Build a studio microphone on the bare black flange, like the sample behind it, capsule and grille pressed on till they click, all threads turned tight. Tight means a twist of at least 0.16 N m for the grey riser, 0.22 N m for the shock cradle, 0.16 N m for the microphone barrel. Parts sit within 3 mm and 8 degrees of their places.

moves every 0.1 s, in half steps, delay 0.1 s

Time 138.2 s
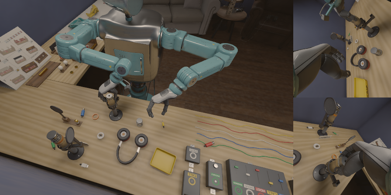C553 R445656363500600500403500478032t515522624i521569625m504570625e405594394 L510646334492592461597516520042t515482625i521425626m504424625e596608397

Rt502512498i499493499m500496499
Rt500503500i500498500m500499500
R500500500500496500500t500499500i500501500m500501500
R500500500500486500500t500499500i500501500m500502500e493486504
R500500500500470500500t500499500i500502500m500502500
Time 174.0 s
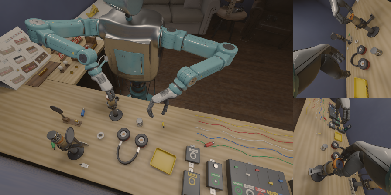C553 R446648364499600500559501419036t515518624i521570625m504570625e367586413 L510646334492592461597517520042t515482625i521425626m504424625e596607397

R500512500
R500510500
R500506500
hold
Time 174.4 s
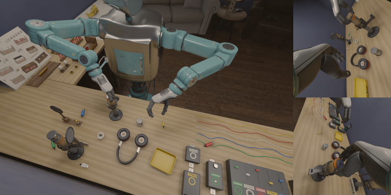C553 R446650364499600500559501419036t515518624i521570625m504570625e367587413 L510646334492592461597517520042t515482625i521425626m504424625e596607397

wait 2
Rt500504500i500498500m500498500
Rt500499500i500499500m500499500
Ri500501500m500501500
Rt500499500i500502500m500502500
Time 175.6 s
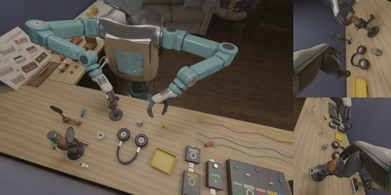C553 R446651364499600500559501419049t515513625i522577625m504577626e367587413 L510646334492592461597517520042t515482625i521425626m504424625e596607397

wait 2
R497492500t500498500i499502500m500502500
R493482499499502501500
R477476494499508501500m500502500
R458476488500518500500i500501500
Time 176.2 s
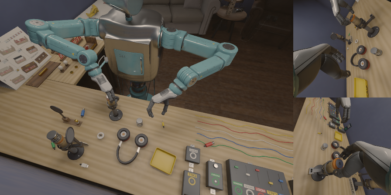C553 R446649364499600500559501419052t515513625i521580625m504580626e366586413 L510646334492592461597517520042t515482625i521425626m504424625e596607397

R430482479500530497500
R407490473499540499500e464496541
R390496470500548500500e463496545
R383500469500552500500
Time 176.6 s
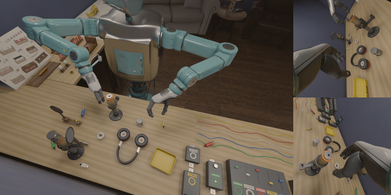C553 R432645360500600500541500409053t515513625i521581625m504581626e360585420 L510646334492592461597517520042t515482625i521425626m504424625e596607397

R382504468500552500500
R384510468500550500500
R391524469500548500500e481514521
R400542472501544501500e486516514
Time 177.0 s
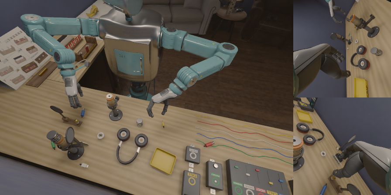C553 R407646353501600500505500400053t515513625i521581625m504581626e353588428 L510646334492592461597517520042t515482625i521425626m504424625e596607397

R420566478500534503500e490528501
R442588484499524501500e494542491 Le500500500
R468596490499514501500e497542489
R486592497500508500500
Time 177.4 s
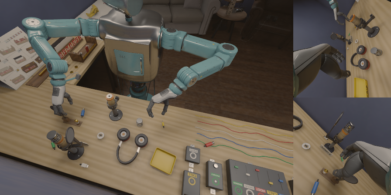C553 R390659348500600500479500402053t515513625i521581625m504581626e351594429 L510646334492592461597517520042t515482625i521425626m504424625e596607397

R499570499
R500546500
R501520501
R501506501
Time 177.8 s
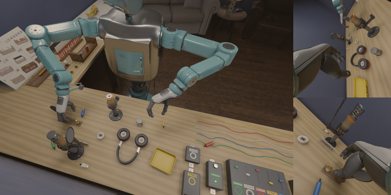C553 R388674348500600500475500403053t515513625i521581625m504581626e351601426 L510646334492592461597517520042t515482625i521425626m504424625e596607397

hold
hold
R500506500t500503500i500497500m500497500
R500516500t500509500i500492500m500491500
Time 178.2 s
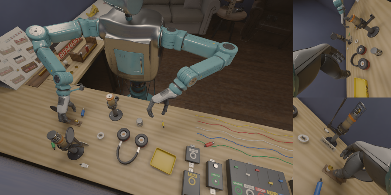C553 R388675348500600500475500403053t515513625i521581625m504581626e352601426 L510646334492592461597517520042t515482625i521425626m504424625e596606397

R500528500t500512500i500488500m500488500
R499536499t500501500i500498500m500499500
R500542500t500505499i500497499m500498499
R500542500t500501500i500497500m500497500e506518489
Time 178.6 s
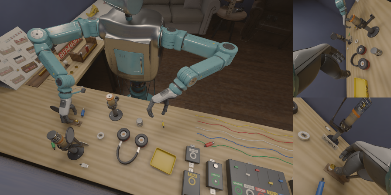C553 R388682348500600500475500403037t515521625i521573626m504573626e352604425 L510646334492592461597517520042t515482625i521425626m504424625e596606397

R500544500t500504500i500495500m500495500e507518487
R500542500t500501500i500499500m500499500
R500534500t500505499i500498499m500499499
R500520500t500502500i500499500m500498500
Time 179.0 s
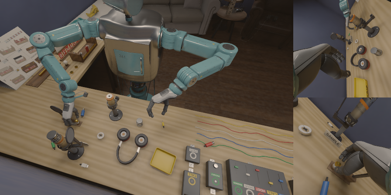C553 R388691348500600500475500403030t515524624i521569625m504569625e353609423 L510646334492592461597517520042t515482625i521425626m504424625e596607397

R500510500t500502500m500499500
Rt500505499i500497500m500498500
R500500500t500500501i500499500m500499500
Rt500499500
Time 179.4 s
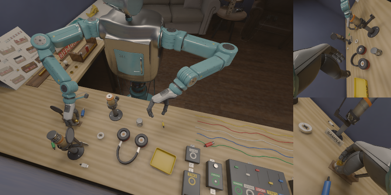C553 R388693348500600500475500403023t515528624i521566625m504567625e353611423 L510646334492592461597517520042t515482625i521425626m504424625e596607397

Rt500500501i500499500m500498500
Rt500505500i500496500m500495500
hold
Rt500505500i500496500m500495500
Rt500505500i500496500m500495500
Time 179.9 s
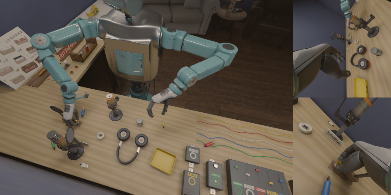C553 R388693348500600500475500403016t515531624i521563625m504563625e353611423 L510646334492592461597517520042t515482625i521425626m504424625e596607397

Rt500505500i500496500m500495500
Rt500505500i500496500m500495500
Rt500505500i500496500m500495500
Rt500500499m500500499
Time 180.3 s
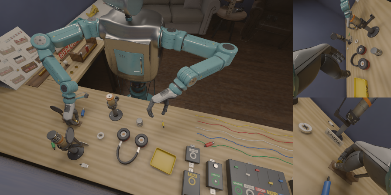C553 R388692348500600500475500403007t515535625i521559625m504557626e353611423 L510646334492592461597517520042t515482625i521425626m504424625e596607397

Rt500505498i500498499m500499499
Rt500510496i500497498m500498498
hold
R500498500t501509498i500496499
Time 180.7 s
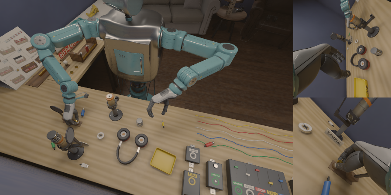C553 R388693348500600500475500403006t515537624i521558625m504557625e353611423 L510646334492592461597517520042t515482625i521425626m504424625e596607397

R500490500t501507498
R500480500
R500466500
R500458500
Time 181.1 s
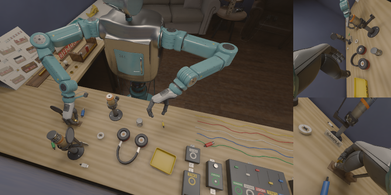C553 R388690348500600500476500403006t516537624i521558625m504557625e353610423 L510646334492592461597517520042t515482625i521425626m504424625e596607397

R500462500
R500474500
R500486500
hold
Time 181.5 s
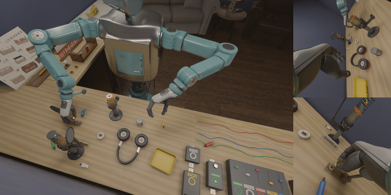C553 R388683348500600500475500403006t516537624i521558625m504557625e352606425 L510646334492592461597517520042t515482625i521425626m504424625e596607397

hold
hold
R510492502
R523480506e504484496
R542464512497498500500e507476493
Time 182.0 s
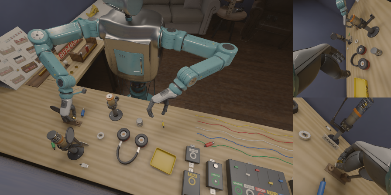C553 R389681348500600500475500403006t516537624i521558625m504557625e352605425 L510646334492592461597517520042t515482625i521425626m504424625e596607397

R559450518
R579436524497498500500
R590428526497498500500
R596426527497498500500e531460469
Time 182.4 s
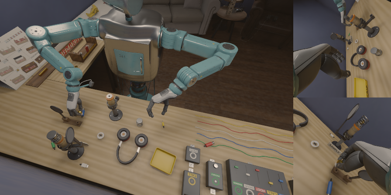C553 R403670352500600498477498403006t516537624i521558625m504557625e354600423 L510646334492592461597516520042t515482625i521425626m504424625e596607397

R596426527497498500500e543452464
R593426527e543450467
R592426528499498499500e550452468 Le501498501
R590428526499498499500e554450470
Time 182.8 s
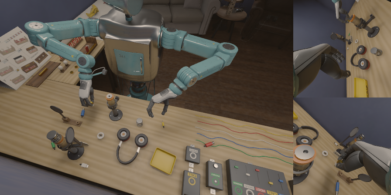C553 R423654358500600496478496403006t516537624i521558625m504557625e362591416 L510646334492592461597517520042t515482625i521425626m504424625e596607397

R589432525497496500500
R579444521
R565460518497498500500t500507498i499495498m501497499
R544480513
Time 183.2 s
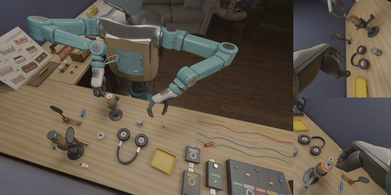C553 R441641363500600494480494402006t516537624i521558625m504557625e374581410 L510646334492592461597517520042t515482625i521425626m504424625e596607397

R527498507
R511508503
R504510501
R500508500
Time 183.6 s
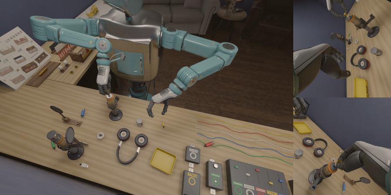C553 R446640364501600493480493402006t515537624i520558625m505557625e380580407 L510646334492592461597517520042t515482625i521425626m504424625e596607397

hold
hold
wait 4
R499500501
hold
